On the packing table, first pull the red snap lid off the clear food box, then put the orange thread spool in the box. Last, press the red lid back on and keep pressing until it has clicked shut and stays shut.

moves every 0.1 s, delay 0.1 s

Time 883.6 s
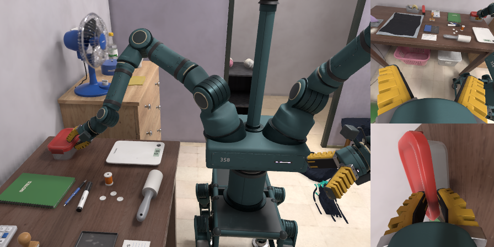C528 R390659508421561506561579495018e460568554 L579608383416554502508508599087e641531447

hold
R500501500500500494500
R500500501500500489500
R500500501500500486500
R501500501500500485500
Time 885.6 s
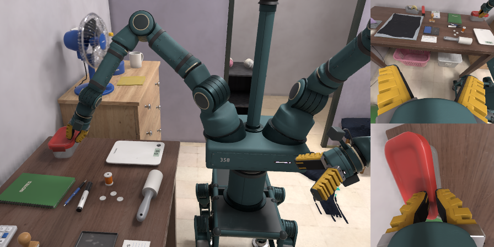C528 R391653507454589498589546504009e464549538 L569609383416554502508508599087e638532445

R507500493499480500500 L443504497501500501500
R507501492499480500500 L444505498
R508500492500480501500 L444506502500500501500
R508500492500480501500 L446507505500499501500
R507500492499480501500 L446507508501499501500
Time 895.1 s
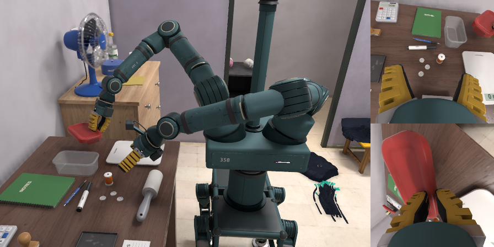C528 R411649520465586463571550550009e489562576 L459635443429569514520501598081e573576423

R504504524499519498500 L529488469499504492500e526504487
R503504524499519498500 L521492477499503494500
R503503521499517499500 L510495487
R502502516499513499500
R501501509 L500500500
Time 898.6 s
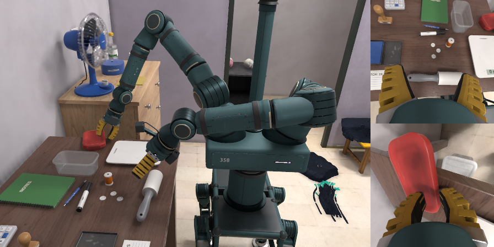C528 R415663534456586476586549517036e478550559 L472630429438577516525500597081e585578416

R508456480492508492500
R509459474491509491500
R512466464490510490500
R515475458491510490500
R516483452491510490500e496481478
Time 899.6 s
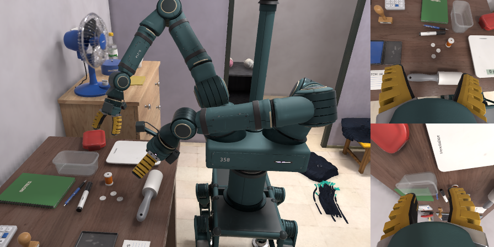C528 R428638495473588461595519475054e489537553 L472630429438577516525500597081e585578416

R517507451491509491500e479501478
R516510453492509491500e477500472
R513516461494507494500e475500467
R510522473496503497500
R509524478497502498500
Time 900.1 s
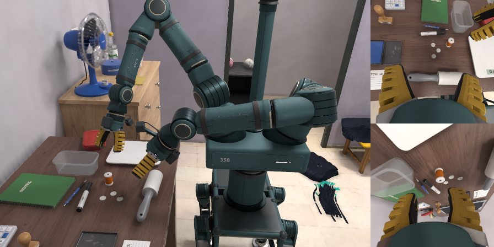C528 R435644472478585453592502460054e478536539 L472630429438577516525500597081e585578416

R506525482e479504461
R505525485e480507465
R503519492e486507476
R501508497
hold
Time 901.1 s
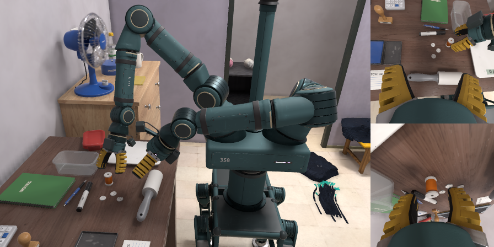C528 R436661462478585451591500459054e463541519 L472630429438577516525500597081e585578416

R497514492
R497512493
R498508496
hold
hold
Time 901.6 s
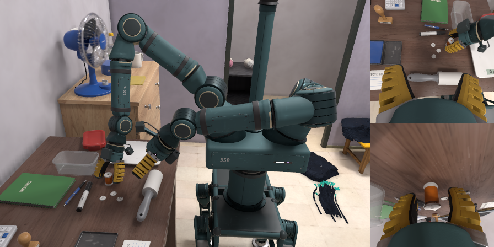C528 R434667459478585452591500459054e457547513 L472630429438577516525500597081e585578416

hold
hold
R500500499500500500460
R500500499500500500460
R500500500500500500460
hold
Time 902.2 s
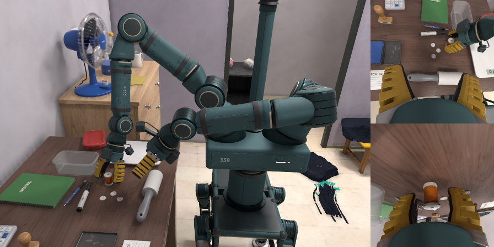C528 R434667458478585452591500459054e457547513 L472630429438577516525500597081e585578416

hold
R500500500500500500474
hold
hold
hold
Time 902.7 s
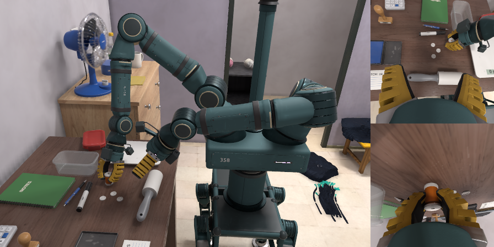C528 R434667459478585452591500459017e457547513 L472630429438577516525500597081e585578416

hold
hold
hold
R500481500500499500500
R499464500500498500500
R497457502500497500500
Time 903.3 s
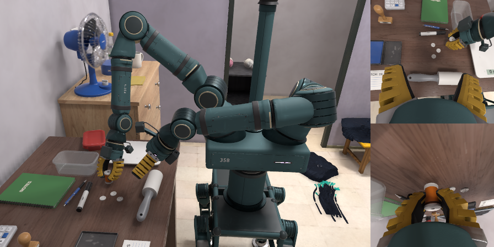C528 R434665458478585451591500459016e459546514 L471630429438577516525500597081e585578416

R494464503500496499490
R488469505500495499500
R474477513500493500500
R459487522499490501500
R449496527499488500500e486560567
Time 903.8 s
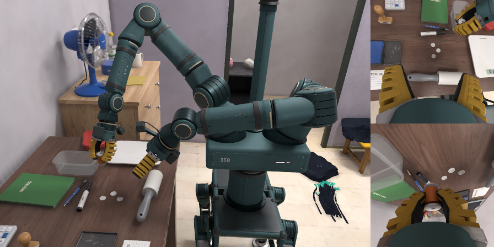C528 R427646463483585451595500469016e468542533 L472630429438576516525500597081e585578416

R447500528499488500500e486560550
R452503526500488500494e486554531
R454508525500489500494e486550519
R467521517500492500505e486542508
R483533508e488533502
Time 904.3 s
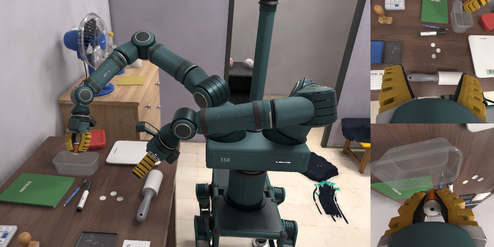C528 R402647477494585447599500489010e461571557 L472630429438577516525500597081e585578416

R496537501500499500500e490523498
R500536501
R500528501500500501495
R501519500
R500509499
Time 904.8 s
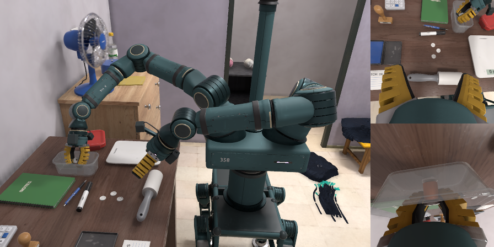C528 R400664478495585447600500491016e456584557 L472630429438577516525500597081e585578416

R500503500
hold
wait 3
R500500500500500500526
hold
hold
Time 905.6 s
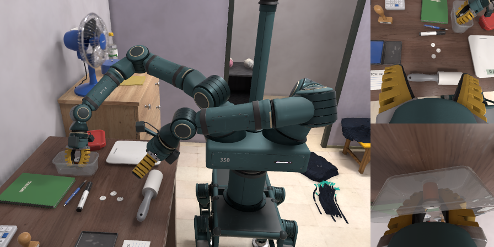C528 R400666478495585447600500491013e456586557 L472630429438577516525500597081e585578416

hold
hold
hold
hold
hold
R500484500
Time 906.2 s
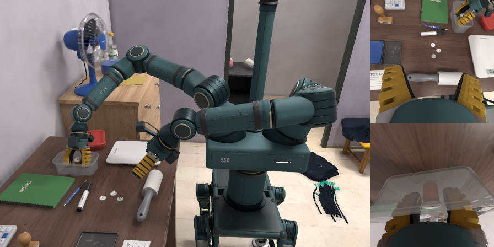C528 R400666478495585447600500491041e456586557 L472630429438577516525500597081e585578416

R500467500
R500456500
R501456503501500501500e511471501
R503463513502500505500e518467506
R506469525503500511500
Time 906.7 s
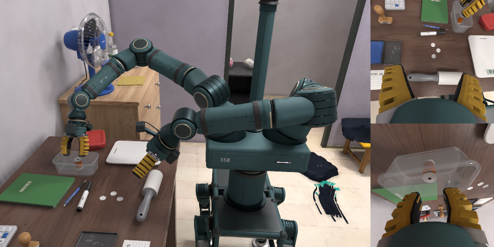C528 R400651478494585448600501491041e459577558 L472630429438577516525500597081e585578416

R508481535504500515500
R508489540505500517500
R509493541506500517500
R509493541506500518500
R509494542506500518500e536470506
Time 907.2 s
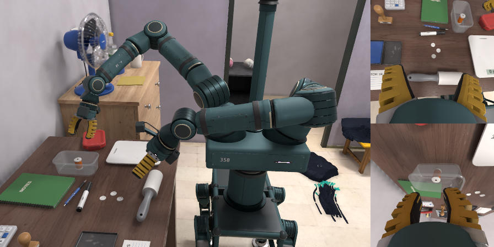C528 R404640495473585455596527492041e476560565 L472630429438577516525500597081e585578416

R509495542505500518500e534470501
R509498541505500518500
R509500541506500518500
R510502541506500518500e508460461
R510502540505500518500e500469462
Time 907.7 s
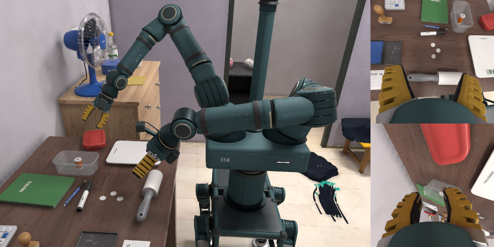C528 R410639517446576464582557496041e491544562 L472630429438577516525500597081e585578416

R509504544505500518500e498484478
R509506543506500518500e499500500
R509516543506500517500e499517521
R508526540504500515500
R506538533502500510500
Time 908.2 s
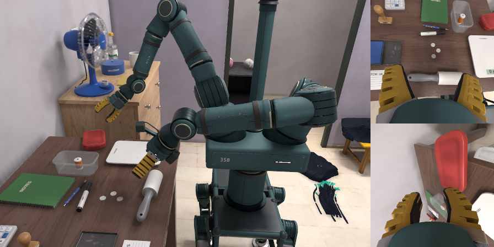C528 R415642538425559471561579504041e491538556 L472630429438577516525500597081e585578416

R506545525
R504542516501501501500e501544535
R503534511e504537528
R502520506
hold
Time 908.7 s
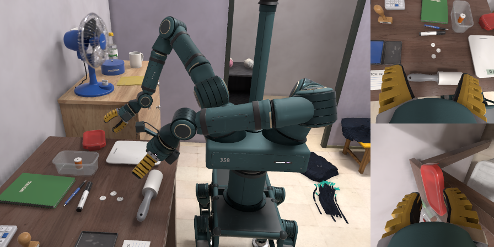C528 R418662550420553473553584506041e492560576 L472630429438577516525500597081e585578416

hold
hold
R493508498
R486516494
R483519493501499500500
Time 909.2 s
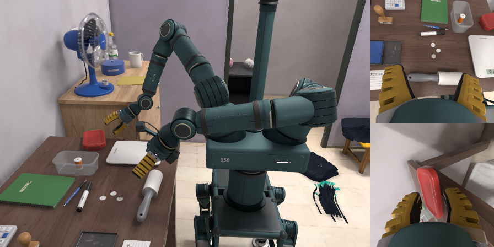C528 R417665551420553473553584506041e491563577 L472629429438577516525500597081e585578416

R485516494e490519504
R488511495e496517506
R489508496e497514505
R493504497e498507502
R497502499500501499500
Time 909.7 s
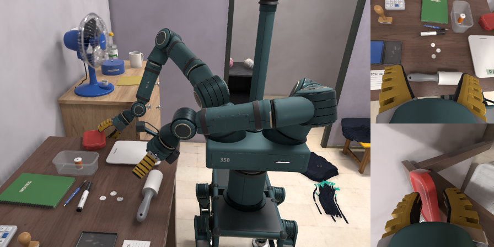C528 R410672548420553472553584507041e486572579 L472630429438577516525500597081e585578416

R500500500
R500500500500500500500
hold
hold
R500499500500500500460
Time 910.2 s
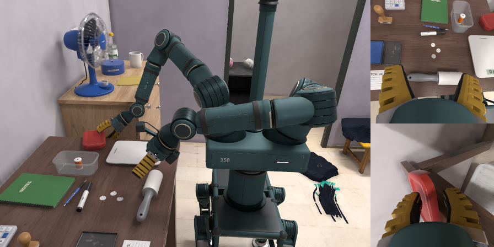C528 R409673548420553473554584507041e485573579 L472630429438577516525500597081e585578416

hold
hold
hold
hold
hold
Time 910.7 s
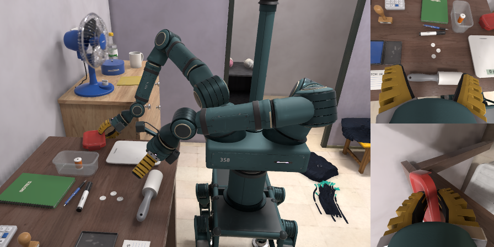C528 R409672548420553473554584507018e485573579 L472630429438577516525500597081e585578416

R500501500
hold
hold
R500500500502500495500
R500499500503499489500
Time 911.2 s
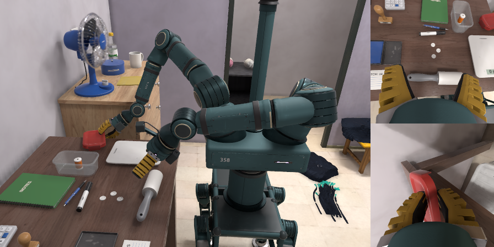C528 R409672548420554473554584507018e486573579 L472630429438577516525500597081e585578416

R501499500504499485500
R501498501505498485500
R501498501505498484500
R501498501505499484500
R500498500505499484500
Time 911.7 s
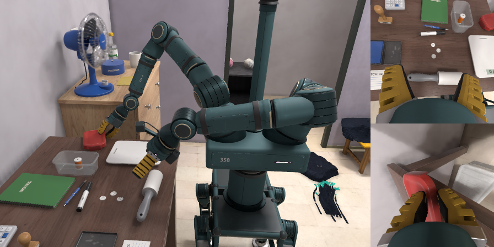C528 R410671548437573475573567514015e482563573 L472630429438577516525500597081e585578416

R499498500505498484500
R499494500504498487500
R500488501503499490500
R500482500
R500480500
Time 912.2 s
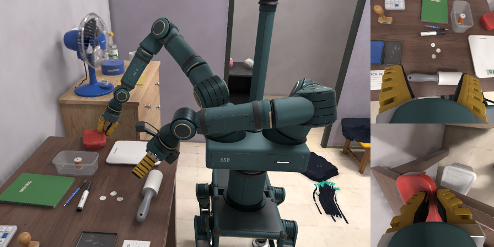C528 R410667548456587480586548520009e483560570 L472630429438577516525500597081e585578416

R500486500
hold
hold
R500500500
R500498499500499500500
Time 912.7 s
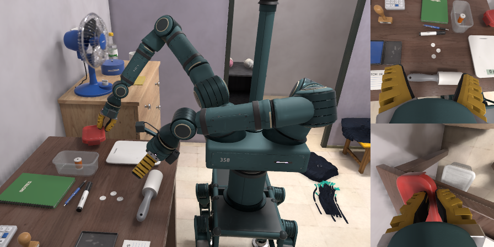C528 R410663548456587480586548520009e486557571 L472630429438577516525500597081e585578416

R497490492500494500500e506503506
R494481484499487501500e512507512
R493474479499483501500e514512516
R493473477499481502500e512515516
R492476476499481502500
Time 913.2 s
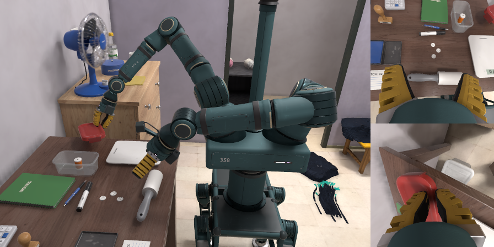C528 R407655541460587471580549535009e490559575 L472630429438577516525500597081e585578416

R492480474499481502500
R491484472499481501500
R490489471499482501500
R489493468499481501500e481518498
R489497466499481502500
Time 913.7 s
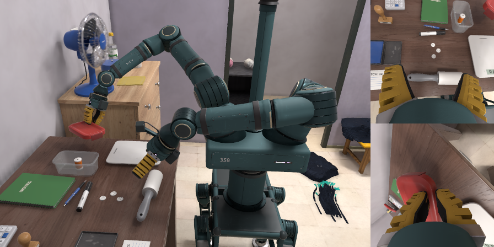C528 R403646528469585458563551558009e489568579 L472630429438577516525500597081e585578416

R489499466499482502500
R489500466499482502500
R489500465499482501500
R489500466500482501500e473516485
R489500466500482502500e472515482
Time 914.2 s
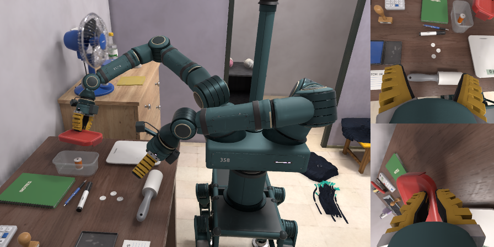C528 R397646510483584449539554575009e477579576 L472630429438577516525500597081e585578416

R489500466499482502500e473516481
R489503466499482501500
R490506469500483501500
R494514479500489501500
R498520491500495501500
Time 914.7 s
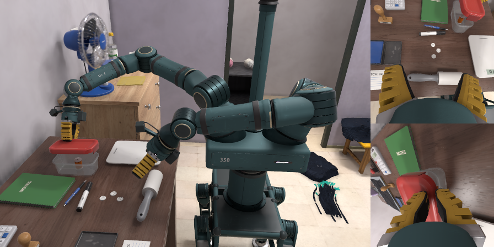C528 R391647493498584445513555583009e462588566 L472630429438577516525500597081e585578416

R500517499
hold
hold
R500499500
hold
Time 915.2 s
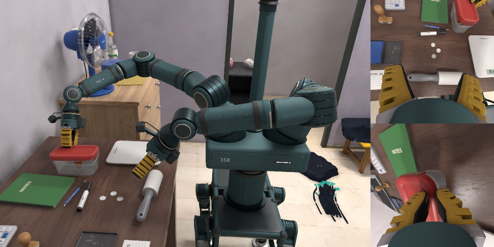C528 R391653492498583445510555583009e460593564 L472630429438577516525500597081e585578416

R499501502
R499502504500501500500
R499504504
R500505502
R500505500
R500504499
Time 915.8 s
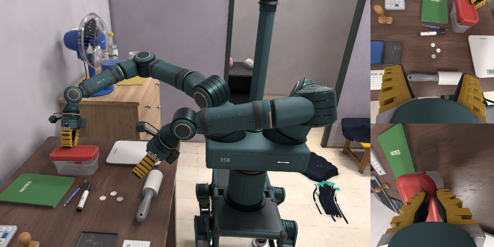C528 R390654493498583445511555583009e460594565 L472630429438577516525500597081e585578416

R501503498
R503501497
R503501497501500501500
R502500498
R501501499503500501500
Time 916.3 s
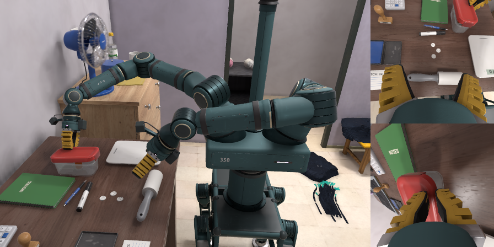C528 R391655492498584445511555583009e460594565 L472630429438577516525500597081e585578416

R501501499504500502500
R501501499505500502500
R500501499505500502500e498489495
R500501500504500502500
R500501500503500501500
